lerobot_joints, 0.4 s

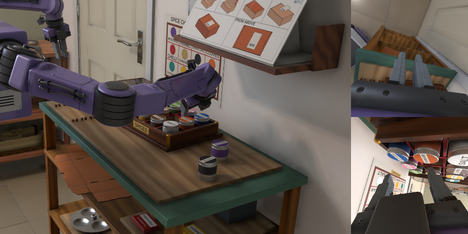R joints 68 69 111 86 -41 -65 116, 609 -309 969, 41 65 -64, -91 23 -35, 68. L joints 155 74 28 113 -56 -95 -26, 479 395 1004, 19 7 -98, 98 8 20, 18. Torso joints 728. Base. Camera -349 -1414 1466, 59 73 -35, 79 -61 5
{"right_j1.pos": 68.4, "right_j2.pos": 69.1, "right_j3.pos": 111.0, "right_j4.pos": 86.4, "right_j5.pos": -41.5, "right_j6.pos": -64.8, "right_j7.pos": 116.3, "right_grip.pos": 73, "left_j1.pos": 155.3, "left_j2.pos": 73.7, "left_j3.pos": 28.3, "left_j4.pos": 112.6, "left_j5.pos": -56.1, "left_j6.pos": -94.6, "left_j7.pos": -25.6, "left_grip.pos": 19, "t1.pos": 728.4, "forward.pos": 0.0, "left.pos": 0.0, "turn_left.pos": 0.0}

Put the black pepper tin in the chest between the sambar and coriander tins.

{"right_j1.pos": 70.1, "right_j2.pos": 87.6, "right_j3.pos": 110.0, "right_j4.pos": 99.7, "right_j5.pos": -55.6, "right_j6.pos": -68.7, "right_j7.pos": 92.0, "right_grip.pos": 73, "left_j1.pos": 155.3, "left_j2.pos": 73.7, "left_j3.pos": 28.3, "left_j4.pos": 112.6, "left_j5.pos": -56.1, "left_j6.pos": -94.6, "left_j7.pos": -25.6, "left_grip.pos": 19, "t1.pos": 728.4, "forward.pos": 0.0, "left.pos": 0.0, "turn_left.pos": 0.0}
